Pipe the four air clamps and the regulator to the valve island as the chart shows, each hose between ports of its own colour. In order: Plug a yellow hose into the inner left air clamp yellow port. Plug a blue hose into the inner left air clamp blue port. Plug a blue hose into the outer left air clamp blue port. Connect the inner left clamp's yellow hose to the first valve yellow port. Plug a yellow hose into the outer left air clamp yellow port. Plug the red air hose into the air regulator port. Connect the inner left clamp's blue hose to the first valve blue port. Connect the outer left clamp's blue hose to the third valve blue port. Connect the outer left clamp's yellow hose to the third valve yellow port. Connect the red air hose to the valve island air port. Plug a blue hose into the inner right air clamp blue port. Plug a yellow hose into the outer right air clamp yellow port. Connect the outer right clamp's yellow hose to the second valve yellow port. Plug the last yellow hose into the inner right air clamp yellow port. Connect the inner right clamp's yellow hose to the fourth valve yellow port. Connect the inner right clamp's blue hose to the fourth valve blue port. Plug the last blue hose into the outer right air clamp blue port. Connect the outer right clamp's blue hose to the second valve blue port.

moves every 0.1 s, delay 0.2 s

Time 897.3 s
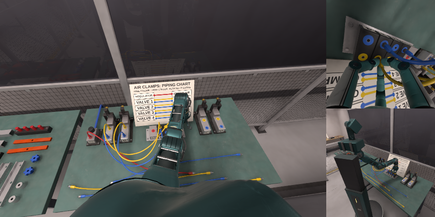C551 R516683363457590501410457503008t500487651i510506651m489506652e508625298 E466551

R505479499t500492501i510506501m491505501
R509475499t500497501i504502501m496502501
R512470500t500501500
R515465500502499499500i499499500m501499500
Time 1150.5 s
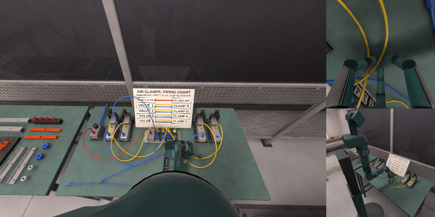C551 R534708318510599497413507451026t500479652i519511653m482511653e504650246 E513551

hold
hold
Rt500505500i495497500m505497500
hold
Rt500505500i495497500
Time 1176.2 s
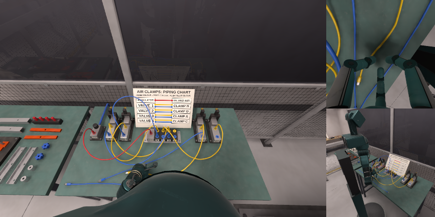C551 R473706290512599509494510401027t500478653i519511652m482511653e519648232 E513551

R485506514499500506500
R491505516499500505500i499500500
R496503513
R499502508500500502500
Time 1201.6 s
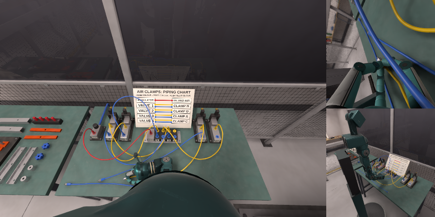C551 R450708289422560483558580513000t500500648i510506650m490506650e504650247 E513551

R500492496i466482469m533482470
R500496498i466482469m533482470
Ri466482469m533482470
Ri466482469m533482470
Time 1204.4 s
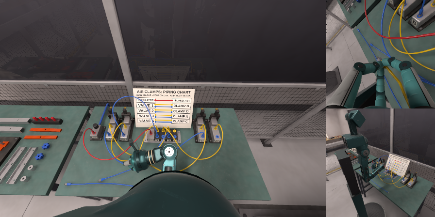C551 R461672303440578517577551539000t500500648i510506650m490506650e503650236 E513551

R532492539528501479500
R534493540527499479500
R536494541526497477500
R539495542524495476500
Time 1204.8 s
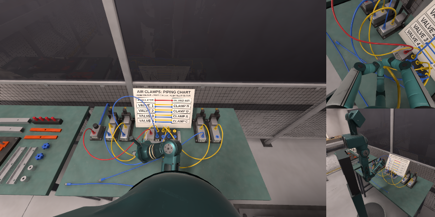C551 R475667320465578552587506549000t500500648i510506650m490506650e503650240 E513551

R541496542522493475500
R543499541519491474500
R544502540516489474500
R543506537511486473500
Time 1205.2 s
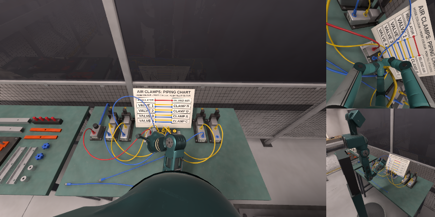C551 R493665339485565575576459551000t500500648i510506650m490506650e505650248 E513551

R541511532506484473500
R537517526501482473500m533481469
R531523520495480474500
R524528513491481476500
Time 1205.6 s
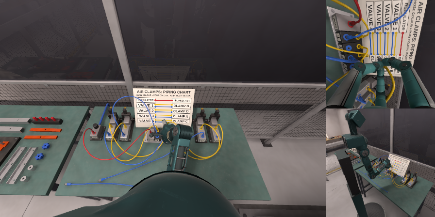C551 R513669355491559581535426558000t500500648i510506650m490506650e508648260 E513551

R517533508490483479500
R511535504490486483500
R506533501492491489500
R503527500495495493500
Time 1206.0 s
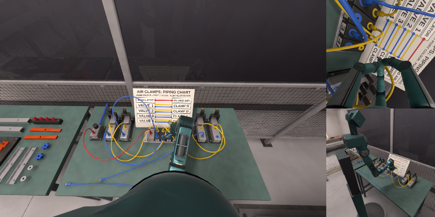C551 R521681359491570571498429570000t500500648i510506650m490506650e510645269 E513551

R501520499
R500512500
hold
hold
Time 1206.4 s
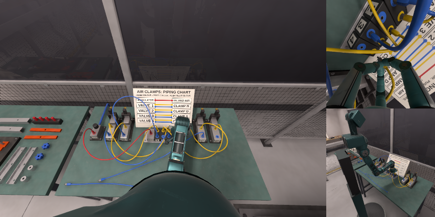C551 R522692359492575566487434574000t500500648i510506650m490506650e510645270 E513551

hold
hold
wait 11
R500503500
R500506500
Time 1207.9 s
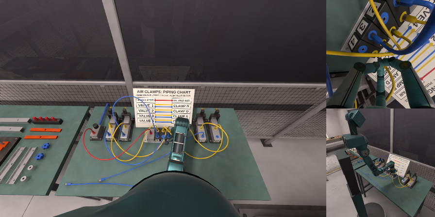C551 R522692359493575566488434574000t500500648i510506650m490506650e510645270 E513551

R500507500500499500500
R500506500
R500503500
hold
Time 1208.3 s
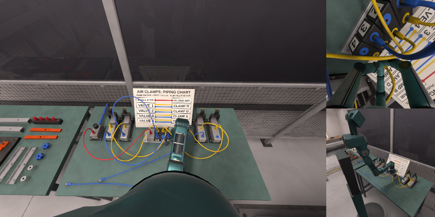C551 R522695359492575566487434574000t500500648i510506650m490506650e510645270 E513551

hold
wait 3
R500502500
R500503499
R500504499
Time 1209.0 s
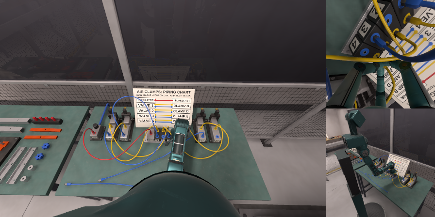C551 R522696359492575566487434574000t500500648i510506650m490506650e510645270 E513551

R500505500
R500507500
R500508500
R500508500
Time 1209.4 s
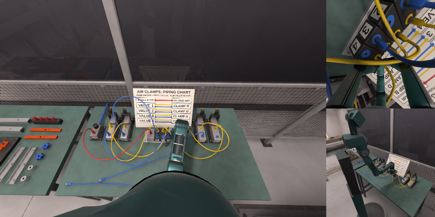C551 R522697359492575566487433573000t500500648i510506650m490506650e510645270 E513551

R500508500
hold
hold
hold
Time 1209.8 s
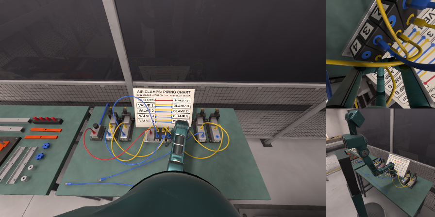C551 R522698360492574567487433573000t500500647i510506650m490506650e510645270 E513551

hold
hold
hold
hold
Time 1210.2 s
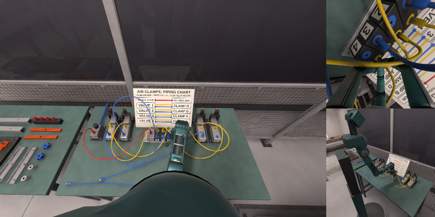C551 R522698360492574567487433573000t500500647i510506650m490506650e510645270 E513551

R500504500t500520484i467481470m533481470
R500501500t500512491i474485480m526485480
R500500501498501500500t500494500i492495494m508495494
R499499503497501500500t500481505i505503502m495503502
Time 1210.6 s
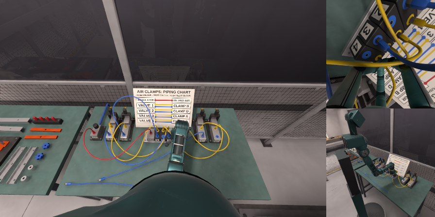C551 R522698359492575566487433573000t500500647i510506650m490506650e510645270 E513551

R498497505496502501500t500481505i508504502m492505502
R498495506495502501500i509505503m491505503
R499495507496502501500m492504502
R499497505497501501500i502501500
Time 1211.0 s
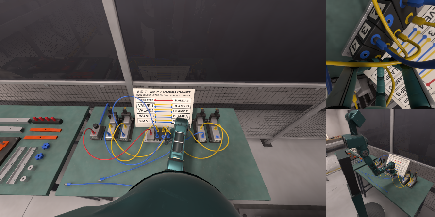C551 R522696361493578562490437577020t500482652i516509652m484509652e510644274 E513551

R499498503m497502501
R499499501499500500500
Ri501501501m499500501
hold
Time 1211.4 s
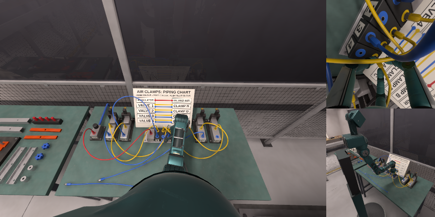C551 R522696362493580560491440579025t500480653i516509652m480512653e511643276 E513551

Rm501499500
Rm502499499
Ri502501501m502499499
Rm502499499
hold
hold
hold
Rm501500500
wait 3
Ri502501500
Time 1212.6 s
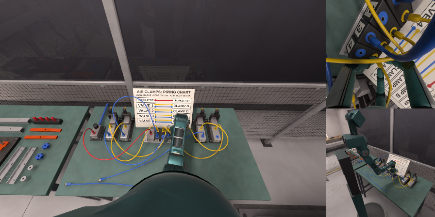C551 R522696362493580560491440579024t500480653i518510653m482510652e511643277 E513551

hold
hold
Rm499500500
hold
hold
hold
hold
hold
Rm499501500
hold
Ri503501501
hold
hold
hold
hold
hold
Ri502501501
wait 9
Rm500500501
hold
Ri501501500
hold
Rm500500499
hold
Rm500500499
hold
hold
R500500500498500500500t500502500i499500500m501500500
R500499501497500500500t500503499i497498499m502499499
R500499501495500499500t500509496i489494495m510494495
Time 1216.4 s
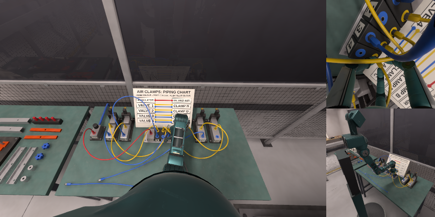C551 R522696362493580559491441580023t500480653i517510652m483510652e511642277 E513551

R501500501493500499500t500501500i499499500m501500500
R501500501492500499500t500506498i493496497m508496497
R500499501492500499500t500506498i494496497m509495496
R500499501493500499500t500505498i496497498m506496497
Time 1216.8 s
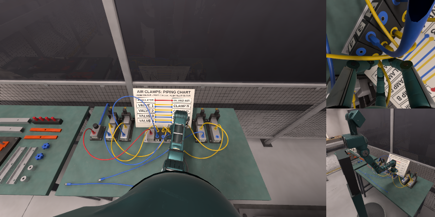C551 R522696362494586550490449586012t500486651i511506650m487508651e511640282 E513551

R500499501495500499500t500503499m505497498
Ri498499499m504498498
Rt500501500i500500501m502499499
hold
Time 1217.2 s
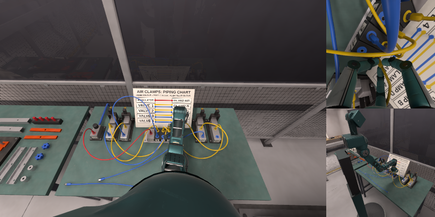C551 R522696362495589545490455588011t500486651i511506650m487507651e512637286 E513551

Rm502499499
Rt500501500i501500500m501499500
Rt500500501
Ri501501500
Rm501500500
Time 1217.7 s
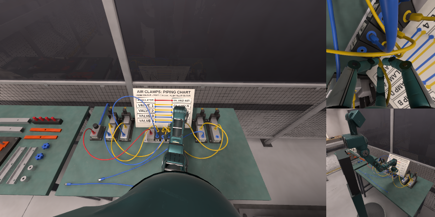C551 R522695362495589545490454588013t500486652i512507651m486508652e511637287 E513551

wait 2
Rt500503499i496498499m505497498
Rt500509496i490494495m512493494
Rt500514492i483490490m518489489
Rt500518490i479488486m523487485
Rt500520488i476486482m526485481
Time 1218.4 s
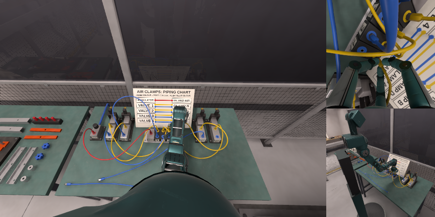C551 R522696362495589545490455588009t500488651i510506651m488507652e511637286 E513551

Rt500521488i475486481m527484480
R499501500
R498503500
R498506501t500521486i474485479m529483478
